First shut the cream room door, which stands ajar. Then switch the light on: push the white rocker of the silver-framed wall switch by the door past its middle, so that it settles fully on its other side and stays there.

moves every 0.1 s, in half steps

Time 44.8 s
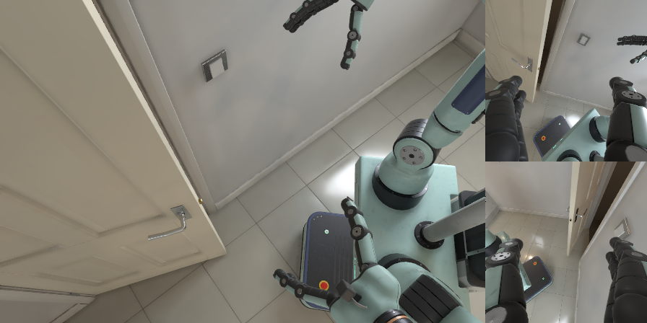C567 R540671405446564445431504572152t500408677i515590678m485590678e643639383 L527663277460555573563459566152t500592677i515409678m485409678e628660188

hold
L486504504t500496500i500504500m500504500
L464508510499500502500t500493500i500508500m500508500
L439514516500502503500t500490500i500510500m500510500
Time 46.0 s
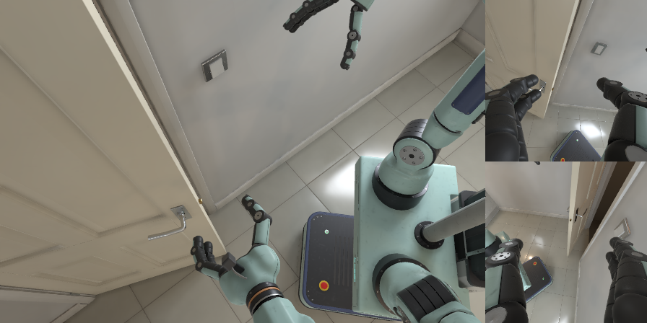C567 R540671405446564445431503573152t500408677i515590678m485590678e643639383 L480676289459551576573469560104t500567677i515441678m485441678e596643210

L409528522500506516500t500492500i500511500m500511500
L411528522499506517500t500491500i500512500m500512500
L409528522498508519500t500491500i500512500m500512500
L406530525500508520500t500491500i500512500m500512500
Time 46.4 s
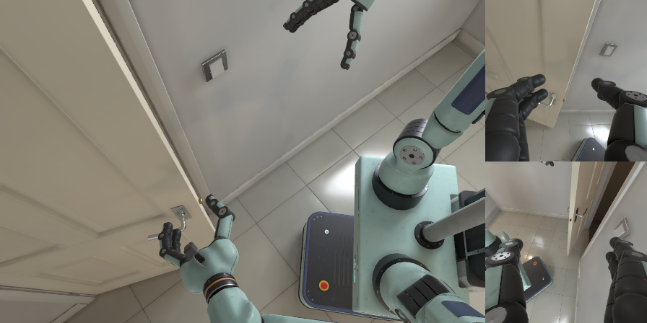C567 R540671405445564445431503573152t500408677i515590678m485590678e643639383 L461682294459547578580479556080t500557677i515455678m485455678e580639231

L401532532500510523500t500491500i500512500m500512500
L400532536499510524500t500491500i500512500m500512500
L408530539500510523500t500490500i500512500m500512500
L418526542500510523500t500489500i500506500m500506500
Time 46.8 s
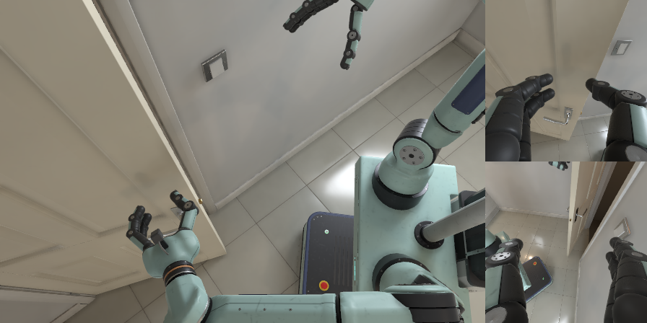C567 R540672405446564445431504573152t500408677i515590678m485590678e643639383 L441689303459542581587493548055t500546677i515469678m485469678e560644245

L440518544501508518500t500489500i500506500m500506500e441530540
L461510543500504513500t500489500e464520533
R491506493500508497500 L479502542t500489500
R477516484502518494500 L489498540500496503500t500497499i500503499m500503499
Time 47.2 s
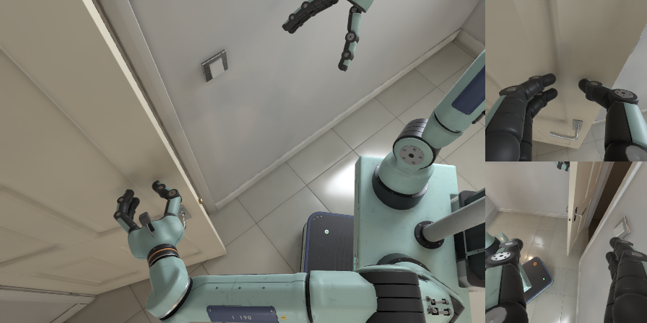C567 R539673404444564448434505575152t500408677i515590678m485590678e643639383 L433691312458539582589500546038t500533677i515473678m485473678e550649253

R466522478503526492500 L491498537502494501500t500492497i500507498m500507498
R462526477505530491500 L492500542t500497500i500501500m500501500
R459528481503532490500 L491500554500494500500t500497500i500501500m500501500
R458528479503534490500 L487500561500492500500t500494499i500504499m500504499
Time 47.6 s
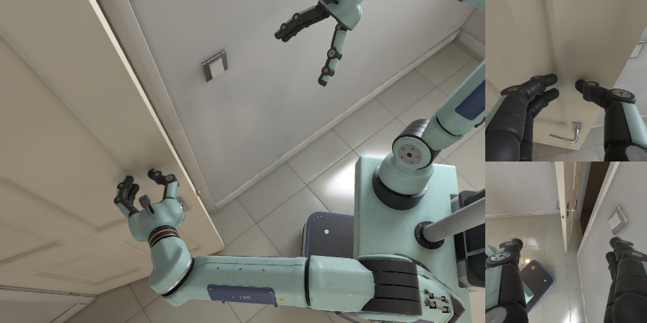C567 R530678400440570462452507588152t500408677i515590678m485590678e644638376 L431690321455539580587500549029t500527676i515476678m485476678e550650257

R457528477505534491500 L487500568500492500500t500500501i500498500m500498500
R457528477505534491500 L487500568500492500500
R456528478505532491500 L485498567500492500500t500504502i500496501m500496501
R455530480505532491500 L487500568500492500500e499510550
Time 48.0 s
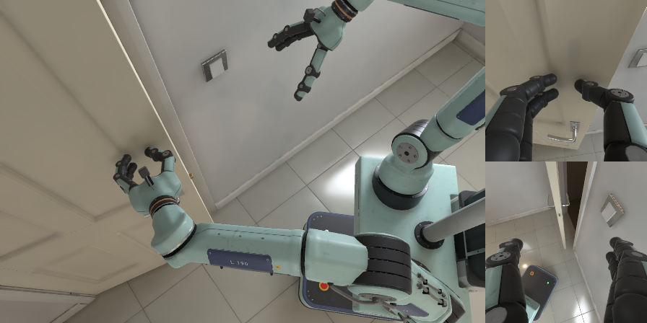C567 R521685395438576478475507597152t500408677i515590678m485590678e642637369 L428690336451539578585499553030t500527676i515474678m485474678e549651266

R455530480505530491500 L487500568500492503500t500503501
R455530480503528492500 L484500569500492503500
R455530480503526492500 L481500566500492500500
R454530481503524492500e459494475 L479500565500492500500
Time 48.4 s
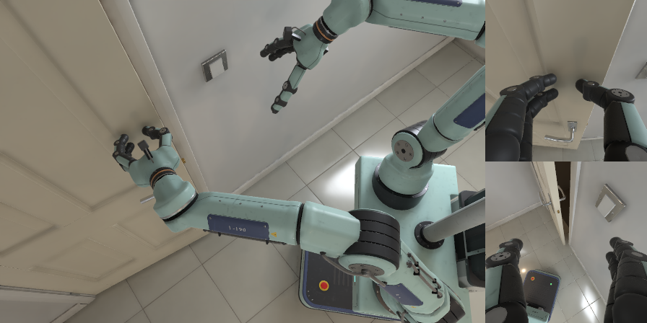C567 R511691392441580493495506600152t500408677i515590678m485590678e636635364 L424691350447539575582500558032t500529677i515474678m485474678e548655276

R455530482502522494500e457494477 L480500564502494501500
R457528484502520494500e456496481 L480500561502494501500
R457528484502516497500e457496484 L479500552500494500500t500499500
R457528487502516497500 L480500545500494500500
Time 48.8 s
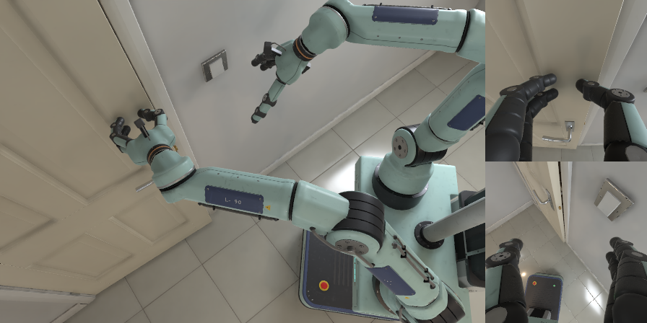C567 R501698388444583502509504599152t500408677i515590678m485590678e626634360 L420691363444539573579500561033t500529677i515474678m485474678e545661286

R457528487502516497500 L483498538
R454528487502514497500 L485498532502496501500
R451530487501512496500 L486500524502496501500
R447532489502512497500 L485500522500496500500
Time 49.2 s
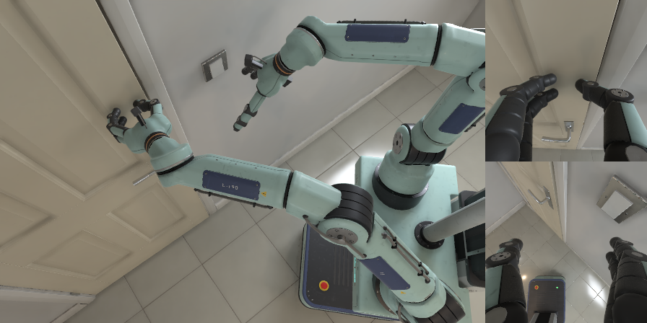C567 R491704386448585508520503598152t500408677i515590678m485590678e614634356 L417691369442539571577500563032t500528677i515475677m485474678e542666292

R445534489502512497500 L488500519
R441536491501512498500 L489498524500498500500
R440536501501510498500 L484498530i500497502
R444532509500508500500 L480498538502498501500t500499500i500496502
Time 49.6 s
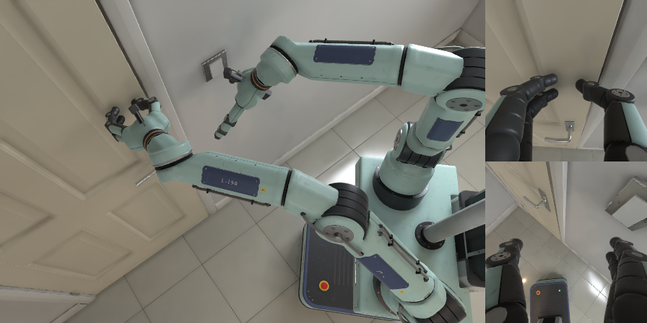C567 R479712384451586514528500596152t500408677i515590678m485590678e598637348 L415691370441540570577500564031t500529677i515476677m485474678e541669294

R456522514500506500500 L479498539
R470512519 L481498541500498503500i500495503
R485506516500502500500 L488504529499498502500i500495502
Li500494504
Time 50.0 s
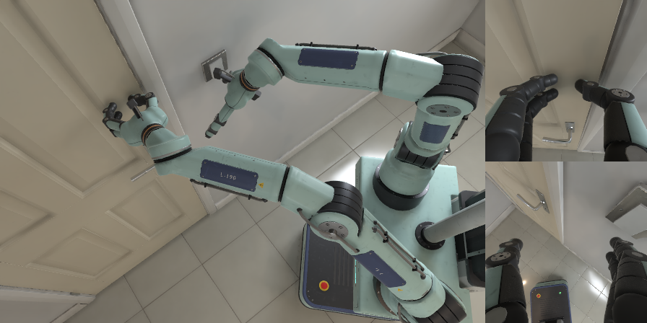C567 R475714386451586516531500595152t500408677i515590678m485590678e590640347 L414690372439539569575500566030t500527676i515476676m485474678e539672296

Li500493504
Lt500501501
Li500492505
hold
R493504505 Lt500502501i500491505
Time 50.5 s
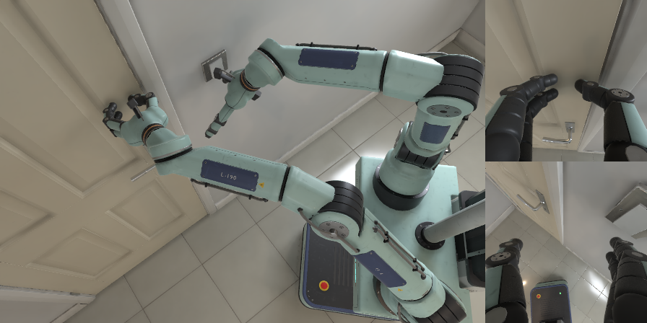C567 R475714386451586516531500595152t500408677i515590678m485590678e590640347 L414690372439539569575500566030t500527676i515476676m485474678e539672296

R491504508
R491506508 Lt500502501i500490505
L489504524i500489505
hold
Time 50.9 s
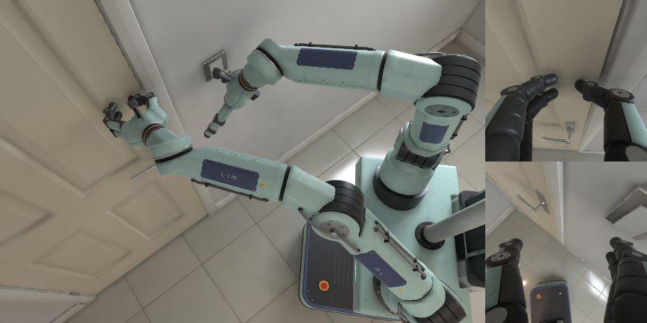C567 R474714387451586516531500595152t500408677i515590678m485590678e590640347 L414690372439538569575500566030t500527676i515476677m485474678e539672296

Li500488505
Li500487506
R493504509 L493504522i500486506
R488506516 L498504516
R483506522 L508504503t500502501i500485506
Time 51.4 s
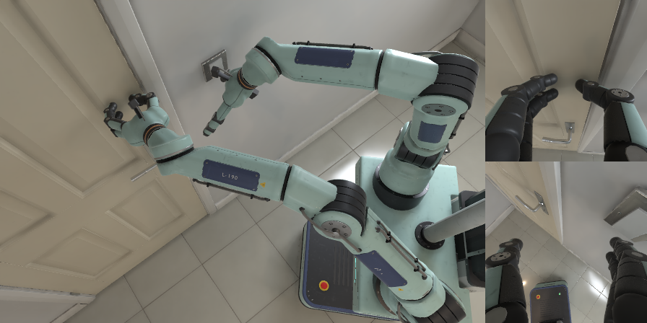C567 R473714389451586516531500595152t500408677i515590678m485590678e589640347 L415690373439538569575500566032t500529677i515474679m485474678e540670296

R480504525 L516504490i500485505
R483502522 L522504472t500499500e526468483
R486500514 L532502454t500498499i500503498m500501500e535454472
R488498509 L542498444t500501499i500507496m500497500e541446461
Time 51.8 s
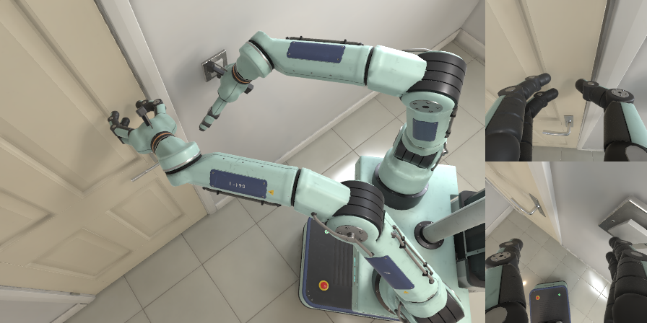C567 R470715393452586516532501595152t500408677i515588679m485590678e585641349 L420690366439538570575500566036t500528677i515464682m485474678e546663292

R487498510 L543498442t500505499i500505495m500494500
R490500510i500503499 L541504448t500509500i500498497m500490500
R495498506 L540504450t500511500i500492499m500489500
R512496494i500504499 L535502459t500512500i500489500m500488500
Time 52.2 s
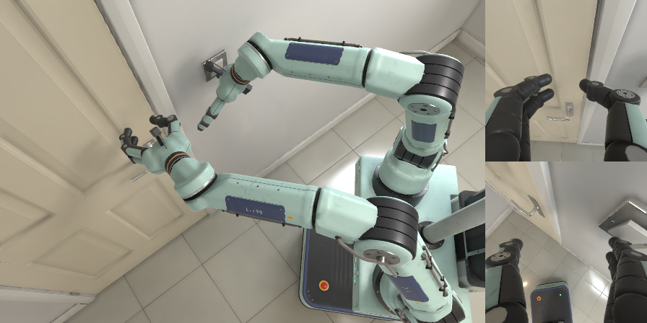C567 R469715393452586516533501594152t500408677i515588679m485590678e584642349 L429690354439538570575500566051t500538676i515464678m485464678e555652281

R536494477i500504498 L530500468t500512500i500488500m500488500
R558492459i500502499e570476505 L522500479t500512500i500488500m500488500
R566490448500496500500i500499500 Lt500512500i500488500m500488500
R568490446 Lt500512500i500488500m500488500
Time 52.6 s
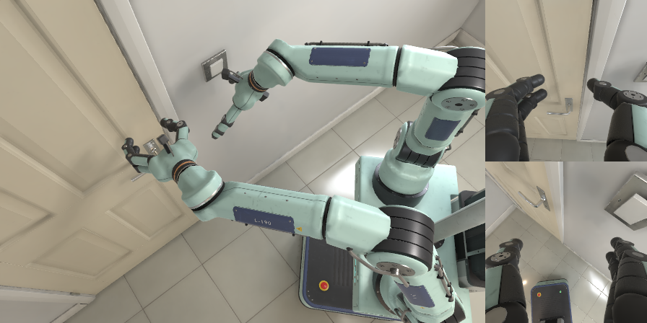C567 R481713384451586515530501595152t500408677i515591678m485590678e597638348 L433690350440538570576500565080t500552676i515450678m485450678e558648276

R568492446 Lt500512500i500488500m500488500
R562492450 Lt500512500i500488500m500488500
R545492462 Lt500512500i500488500m500488500
R527496478 L500500500t500512500i500488500m500488500
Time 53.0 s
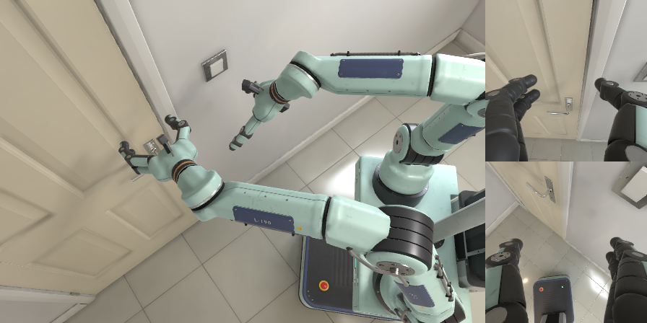C567 R492711374450586515530501595152t500408677i515591678m485590678e611636343 L433690350440539570576500565108t500566677i515436678m485436678e558648276

R510500490 Lt500513500i500488500m500488500
Lt500511500i500488500m500488500
Lt500510500i500488500m500488500
Lt500507501i500489500m500489500
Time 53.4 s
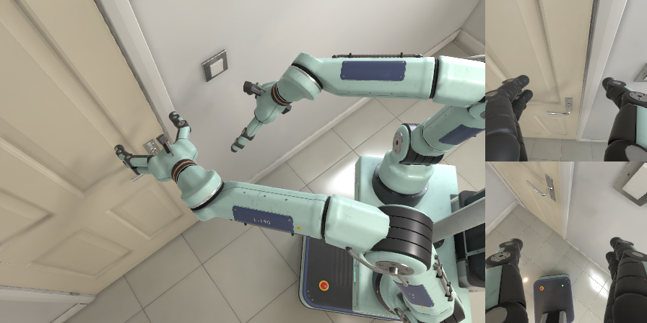C567 R493712374451586515530501595152t500408677i515591678m485590678e612636341 L433691350440539570576500565137t500580677i515421679m485421678e558648276

Lt500509501i500489500m500489500
Lt500508501i500491500m500491500
R503498500 Lt500505501
R505496497 Lt500505499
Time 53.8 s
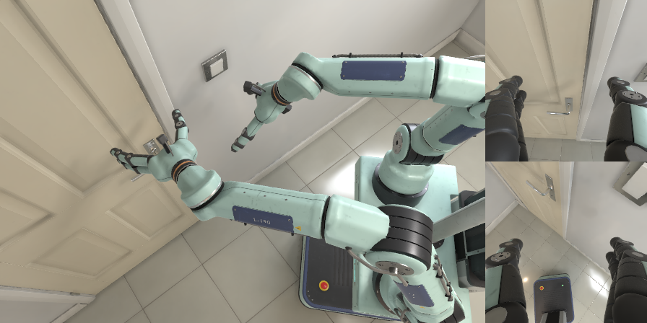C567 R493711374451586515530501595152t500408677i515591678m485590678e612636341 L433691350440539570576500565152t500589678i515410678m485410678e558648276

hold
hold
hold
hold
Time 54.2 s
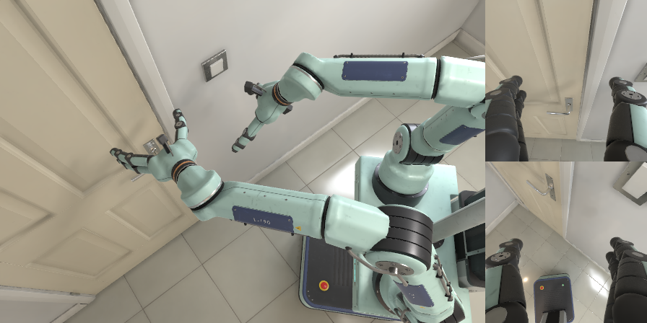C567 R494711373451586515530501595152t500408677i515591678m485590678e613636341 L433691350440539570576500565152t500592677i515410678m485410678e558648276

hold
hold
hold
hold
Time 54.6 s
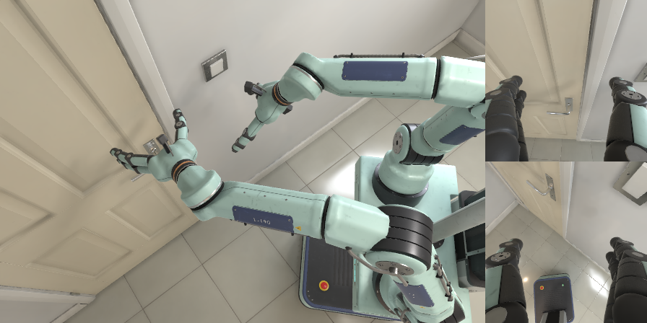C567 R494711373451586515530501595152t500408677i515591678m485590678e613636341 L433691350440539570576500565152t500592677i515410678m485410678e558648276

done
